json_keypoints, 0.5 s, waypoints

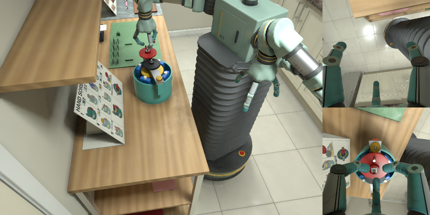R 432 -210 1118, 0 1 -100, -79 61 0, 32, tips 0 -24 133, 21 12 132, -21 12 132. L 276 346 1188, 0 0 -100, 1 -100 0, 142, tips 0 82 147, 71 -41 147, -71 -41 147. Base. Camera 823 716 1780, -29 -59 -75, -88 47 -3
{"right": {"points": [431.0, -210.3, 1238.3, 452.3, -225.6, 1118.3, 410.8, -193.6, 1118.3], "thumb": [0.0, -24.0, 132.6], "index": [20.9, 12.0, 132.5], "middle": [-21.1, 12.3, 132.2]}, "left": {"points": [276.6, 346.7, 1308.3, 276.8, 265.4, 1188.5, 275.7, 427.5, 1188.1], "thumb": [0.0, 82.1, 146.8], "index": [71.1, -41.2, 146.5], "middle": [-71.3, -41.1, 146.7]}, "base": [0.0, 0.0, 0.000]}

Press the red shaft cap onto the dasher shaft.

{"right": {"points": [352.7, -348.9, 1208.9, 373.0, -362.6, 1088.7, 333.4, -331.5, 1089.0], "thumb": [0.0, -23.4, 133.1], "index": [20.2, 11.7, 132.8], "middle": [-20.1, 11.6, 133.0]}, "left": {"points": [276.0, 345.4, 1308.7, 276.2, 264.2, 1188.8, 275.2, 426.3, 1188.6], "thumb": [0.0, 82.2, 147.0], "index": [71.1, -41.1, 146.6], "middle": [-71.2, -41.0, 146.8]}, "base": [-0.1, -0.2, 0.000]}
